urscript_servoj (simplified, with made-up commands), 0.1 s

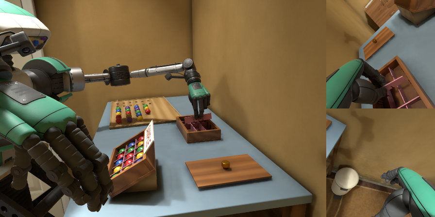R joints 114 82 -75 108 -97 81 -154, 520 -377 216, 0 0 -100, 100 0 0, 96, tips 15 -12 123, 21 106 124, 4 106 125, -13 107 122, -28 104 102. L joints 97 50 -75 56 117 -76 -69, 649 317 80, 9 -4 -99, -33 94 -7, 0, tips 15 -41 125, 23 -53 126, 6 -54 125, -10 -41 57, -22 -42 51. Torso joints 170. Base. Camera 700 -593 377, -20 94 -28, 98 19 -5
right: servoj([1.9970, 1.4288, -1.3144, 1.8786, -1.6849, 1.4172, -2.6910])
right: rq_move(0)
right: set_thumb([0.015, -0.012, 0.123])
right: set_index([0.021, 0.106, 0.124])
right: set_middle([0.004, 0.106, 0.125])
right: set_ring([-0.013, 0.107, 0.122])
right: set_little([-0.028, 0.104, 0.102])
left: servoj([1.6892, 0.8742, -1.3105, 0.9756, 2.0476, -1.3284, -1.2122])
left: rq_move(255)
left: set_thumb([0.015, -0.041, 0.125])
left: set_index([0.023, -0.053, 0.126])
left: set_middle([0.006, -0.054, 0.125])
left: set_ring([-0.010, -0.041, 0.057])
left: set_little([-0.022, -0.042, 0.051])
set_torso([0.170])
set_base([0.000, 0.000, 0.0000])

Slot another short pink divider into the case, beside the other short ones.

left: servoj([1.6867, 0.8843, -1.3141, 0.9959, 2.0377, -1.3071, -1.1703])
left: set_thumb([0.016, -0.052, 0.121])
left: set_index([0.022, -0.046, 0.123])
left: set_middle([0.005, -0.049, 0.123])
left: set_ring([-0.011, -0.041, 0.057])
left: set_little([-0.021, -0.041, 0.051])
